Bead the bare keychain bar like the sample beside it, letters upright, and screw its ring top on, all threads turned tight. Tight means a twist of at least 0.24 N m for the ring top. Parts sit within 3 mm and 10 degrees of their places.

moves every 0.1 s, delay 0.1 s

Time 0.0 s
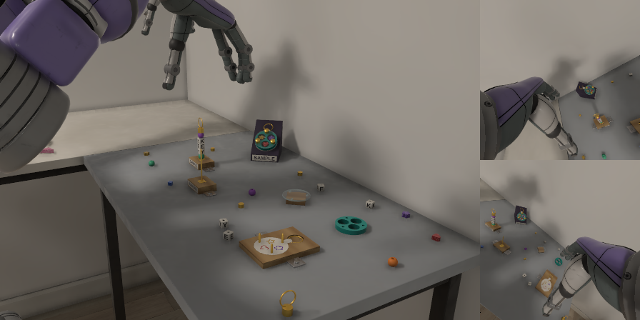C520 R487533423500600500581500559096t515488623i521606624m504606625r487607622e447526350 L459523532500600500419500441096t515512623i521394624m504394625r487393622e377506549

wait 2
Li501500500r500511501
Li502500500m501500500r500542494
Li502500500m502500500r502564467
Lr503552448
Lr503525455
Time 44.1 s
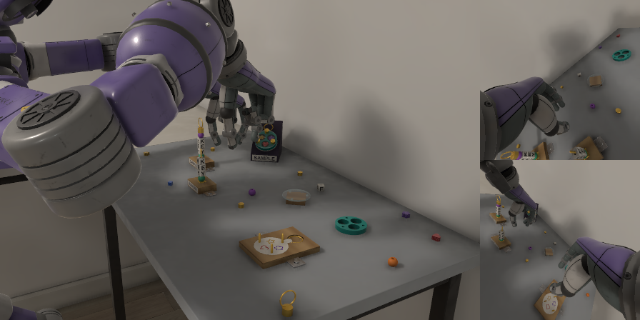C520 R501560437497600502570500571022t515521625i515573626m507543574r490540566e464536349 L492577495500600500407500463031t515476624i524430625m507430626r490460566e425538544

R478511550503509503500e531499537 L461484537500506501500
R478511550503509502500e531500542 L461484538500506501500
R479511550504509502500e529502547 L461485537500506501500
R478511551504509502500e527501551 L461485537500506500500
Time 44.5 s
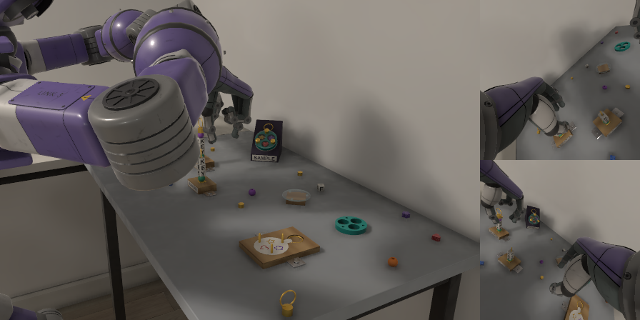C520 R492565458495600507579500562022t515521625i515573626m507543574r490540566e477536364 L476570511500600500404500471031t515476624i524430625m507430626r490460566e407536559

R478513551503509503500 L460484538500506500500
R479515549503509502500 L461484537500506501500
R481522544504509502500 L462485537500506501500
R484526537504508502500 L462485536500506501500
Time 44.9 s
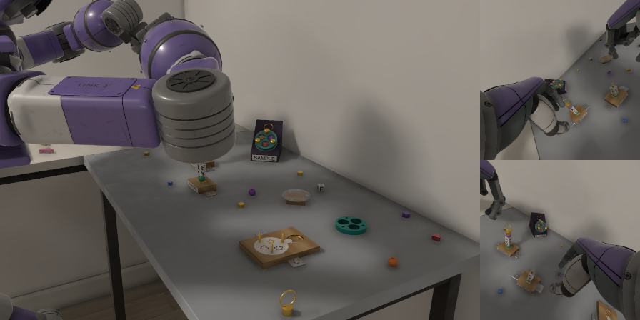C520 R484571480493599512586500551022t515521625i515573626m507543574r490540566e487538387 L460564527500600500402500480031t515476624i524430625m507430626r490460566e383535569

R490526524502505501500e504512527 L462485535499506501500
R495523511501502500500 L464485534500506501500
R499513502 L473488526500505500500
R500506500 L481492519500503500500
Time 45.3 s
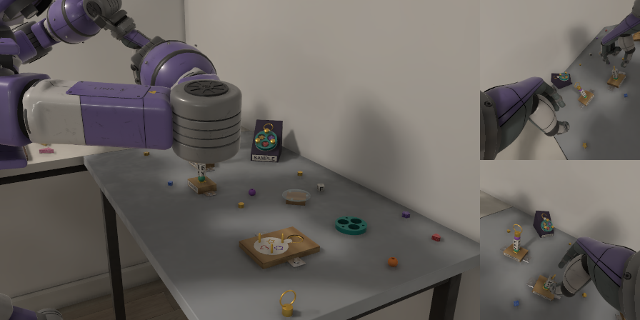C520 R480581489492598516589500545022t515521625i515573626m507543574r490540566e490543400 L444557541500600500401500489031t515476624i524430625m507430626r490460566e359535570

L491497509
L497499503
L500500500
hold
hold
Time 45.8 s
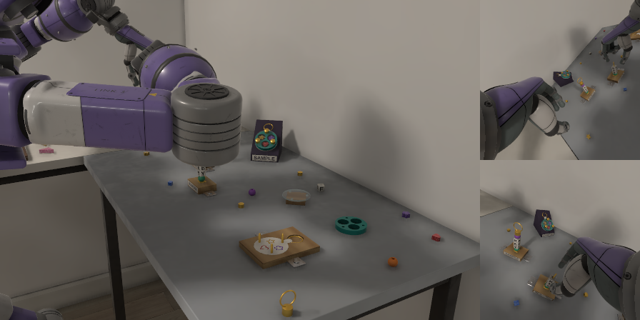C520 R480581489492598516589500546022t515521625i515573626m507543574r490540566e490544400 L441556545500600500400500490031t515476624i524430625m507430626r490460566e352535569

R500507502t500506500i500493500
R501514504
R501516504i500493500
R501513502t500505500i501492500
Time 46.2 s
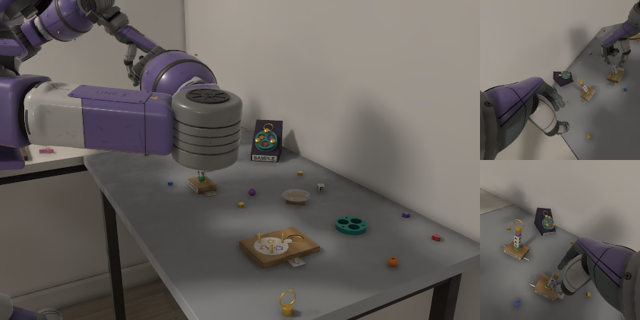C520 R480585490492598516589500546015t515526625i515567626m507543574r490540566e490546400 L441556545500600500400500490031t515476624i524430625m507430626r490460566e352535569

R500508501t500504500i501493500
Rt500505500i501492500
Rt500505500i501493500
Rt500505500i501493500
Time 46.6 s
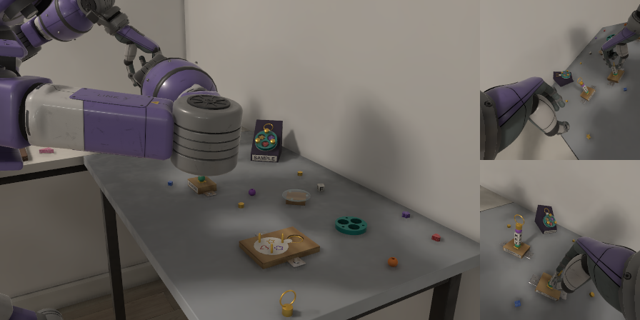C520 R480588490492598516589500546006t515531625i516559626m507543574r490540566e489548401 L441556545500600500400500490031t515476624i524430625m507430626r490460566e352535569

Rt499501499i500495499
Rt500506498i501492497m500500499r500500499
Rt501512496i502487495m500500497r500500497
Rt502517495i502486494
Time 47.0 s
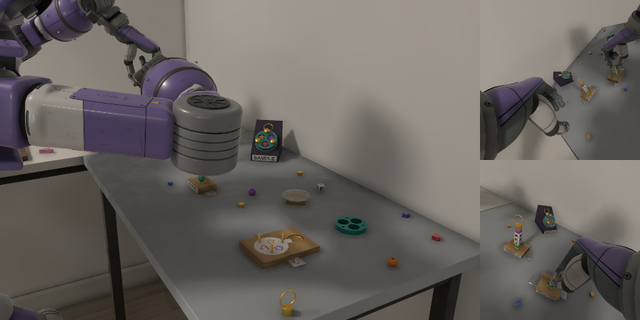C520 R480588490492598516589500546004t515531624i516556626m507543574r490540565e489548401 L441556545500600500400500490031t515476624i524430625m507430626r490460566e352535569

Rm500500497r500500497
R500500500500498500500i503486494m500500497r500500497
R500500500500495500500m500500497
R501499500500494500500m500500497r500500497
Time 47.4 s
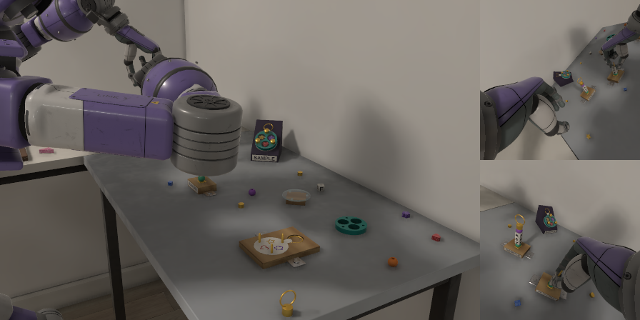C520 R480588490492598516588500547002t515532624i516556626m507544570r490540561e489548400 L441556545500600500400500490031t515476624i524430625m507430626r490460566e352535569

R501499500500494500500
R500500500500495500500m500500497r500501497
R500501500500496500500
hold
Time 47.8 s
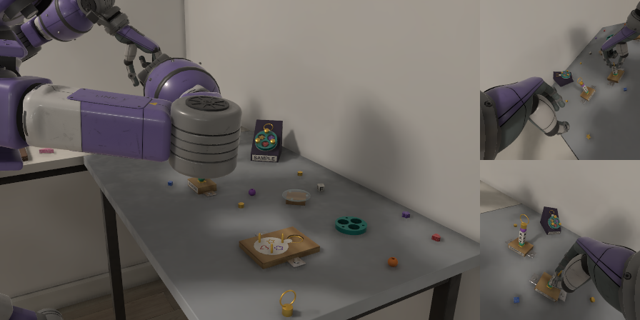C520 R480588490491598515584500554002t515532624i518555626m507544566r490541558e489548398 L441556545500600500400500490031t515476624i524430625m507430626r490460566e352535569

R500500500t503516495m500501497r500501498
hold
hold
Rt501508498i500492498m500500501
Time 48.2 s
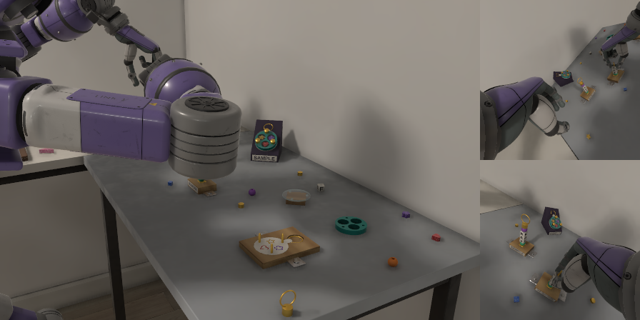C520 R480588490491598515583500555003t515532624i518556626m507545563r490542556e489548398 L441556545500600500400500490031t515476624i524430625m507430626r490460566e352535569

R500501500t499500500i500499500m500499502r500499501 L502501499
R500500500t500499500i500501500 L509504492500499500500
R500496500t500498500i501501499 L518508483500497500500
R500486499t500498500i500502500e501489500 L528513473500496500500e538498504
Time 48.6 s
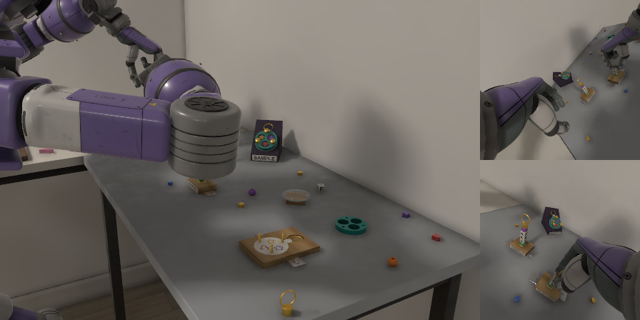C520 R480588490491598515583500555005t514531624i517557626m507544565r490541557e489548398 L443557543500600500401500489031t515476624i524430625m507430626r490460566e354535570

R501475497t500497500i500502500 L534516468500494500500e548497502
R505465489499498500500t501492500i499511500m500500503r500500503 L538517464500493500500
R509463478498497499500t501490500i499513499m500500506r500499506 L537517464500494500500
R514469466498495498500t500494500i498511500m500500506 L538518463500494500500
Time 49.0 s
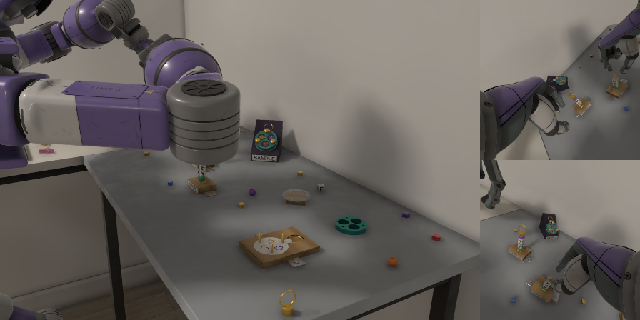C520 R481576487491599514583500556013t515525624i517564626m507544566r490541558e489542396 L457564529499600500402499481031t515476624i524430625m507430626r490460566e373535570

R518479457497494498500t500498500m500500506r500500506 L538518463500494499500
R520486452497494498500i499502500 L539518463500494499500e555501481
R520488452497494498500t500501500 L538518464501494500500e553501477
R520488452497494498500r500500501 L537517464501493500500
